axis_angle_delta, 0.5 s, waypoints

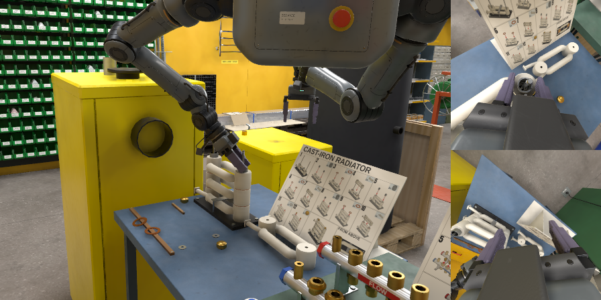R 535 6 347, 0 0 -100, 0 -100 0, 94. L 344 182 211, -4 -67 -74, -100 6 0, 45. Base. Camera -940 15 608, 95 17 -26, 18 -98 3

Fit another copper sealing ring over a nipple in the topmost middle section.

right position: 0.0 0.0 0.0
left position: -0.3 4.2 1.5; rotation: -0.08 -0.73 0.68 0.8; gripper: 6.6
base: 0.0 0.0 0.0
